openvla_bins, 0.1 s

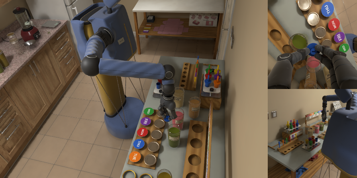R 224 181 1485, 9 72 69, -63 -49 60, 15, tips 0 -20 176, 15 17 177, -15 17 178. Base. Camera 1397, -11 -73 -68

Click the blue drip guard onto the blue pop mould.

128 116 143 129 137 136 1 128 128 128 128 128 128 128 128 128 128 128 128
